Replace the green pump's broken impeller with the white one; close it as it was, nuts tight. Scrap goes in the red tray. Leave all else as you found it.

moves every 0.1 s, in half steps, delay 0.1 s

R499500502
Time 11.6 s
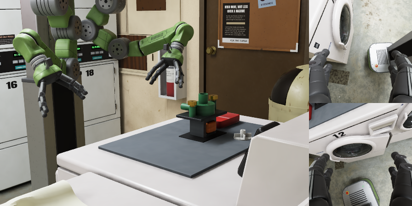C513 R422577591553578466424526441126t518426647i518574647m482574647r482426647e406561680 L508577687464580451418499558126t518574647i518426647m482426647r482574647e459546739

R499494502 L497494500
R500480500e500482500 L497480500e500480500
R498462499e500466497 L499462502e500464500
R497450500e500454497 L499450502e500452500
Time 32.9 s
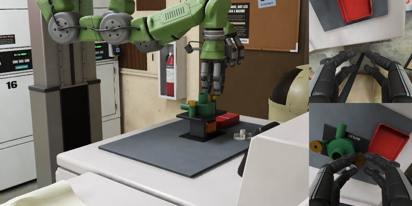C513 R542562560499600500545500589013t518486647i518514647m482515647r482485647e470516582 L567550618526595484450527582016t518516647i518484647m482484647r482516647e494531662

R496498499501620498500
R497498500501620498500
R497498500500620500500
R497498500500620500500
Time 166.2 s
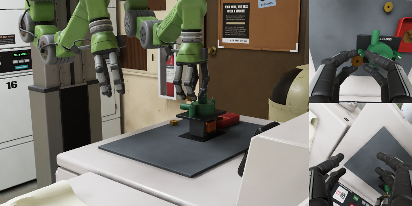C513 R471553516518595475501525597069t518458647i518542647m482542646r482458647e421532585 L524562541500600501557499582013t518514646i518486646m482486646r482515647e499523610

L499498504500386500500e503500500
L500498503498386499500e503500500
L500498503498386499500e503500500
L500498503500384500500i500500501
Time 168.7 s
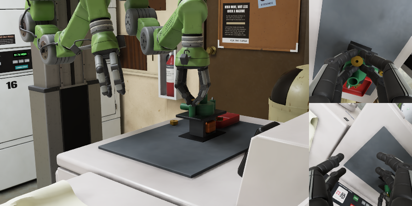C513 R471553516518595475501525597069t518458647i518542647m482542646r482458647e421532585 L525565541500600499410501544000t518504646i518488649m482491648r482505647e499528610

L494502505502602501500m500520490
L494502505502608501500
L495500506500612500500t500491496
L495500506500612500500
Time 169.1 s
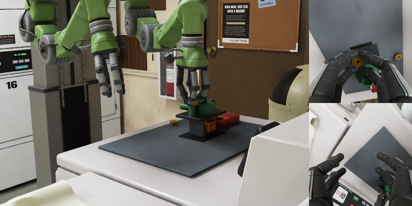C513 R471553516518595475501525597069t518458647i518542647m482542646r482458647e421532585 L525565541500600500459500591000t518501645i518490647m482492647r482503645e499526610

L496500505500612500500
L498502506502612501500
L500500507502612501500
L500500507500610500500
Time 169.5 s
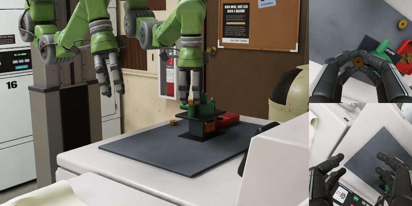C513 R471553516518595475501525597069t518458647i518542647m482542646r482458647e421532585 L524565540500600500536500593000t519501645i518490647m482492647r482503645e499523611

L500500507500612500500
L500500507500612500500
L501502508500612500500
L504502508500610500500
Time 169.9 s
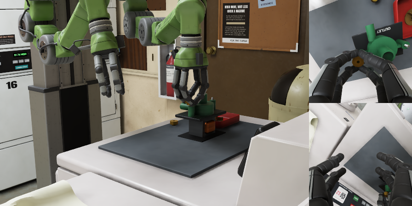C513 R471553516518595475501525597069t518458647i518542647m482542646r482458647e421532585 L524565540500600500592500539000t519501645i518490647m482492647r482503645e499520612

L505502506501610498500
L505500506501610498500
L505500506500612500500
L506502505500612500500
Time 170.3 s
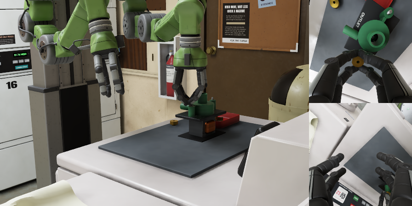C513 R471552516518595475501525597069t518458647i518542647m482542646r482458647e421532585 L523565541500600500593500463000t519501645i518490647m482492647r482503645e498517612

L506502505498612499500
L508500503498612499500
L508500503498610499500
L506500502500610497500
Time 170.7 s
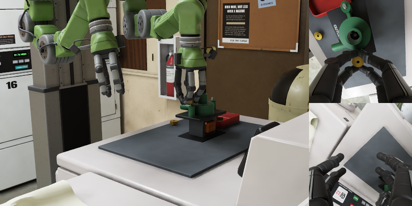C513 R471552516518595475501525597069t518458647i518542647m482542646r482458647e421532585 L523565541499600500539500408000t519501645i518490647m482492647r482503645e498514613

L506502502500612497500
L504500501498612499500e500496500
L504502501500612500500
L506502502500612500500e503500500
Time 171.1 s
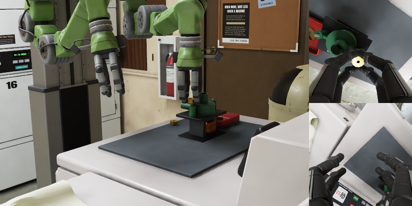C513 R471552516518595475501525597069t518458647i518542647m482542646r482458647e421532585 L523565541500600500462500407000t519501645i518491647m482492647r482503645e498511614

L506500499499612502500i500519491e503500500
R502500501 L504500498497612500500e503502500
L500500497498606499500e501500498
L500500497498568499500
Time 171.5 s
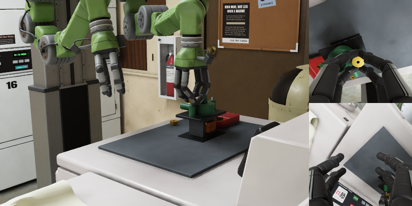C513 R471552516518595475501525597069t518458647i518542647m482542646r482458647e421532585 L524565542500600500408500461000t519501645i518491647m482493647r482503646e498511614

L500504497500528500500
hold
hold
L501500498499502502500i500519491m500516492
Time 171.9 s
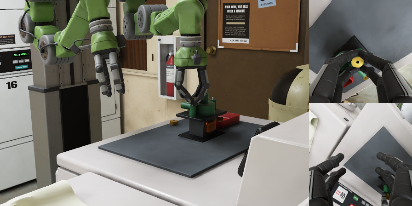C513 R471552516518595475501525597069t518458647i518542647m482542646r482458647e421532585 L524565542501600500400501490000t519501645i518491647m482494647r482504646e498510614

L501498498t500497497i500513493m500511494r500489494
L501490498t500506500i500503497m500500498r500501498
L501482498497498500500t500512501i500496499m500492500r500509500
L501482498498474499500t500511501i500494500m500491500r500509501
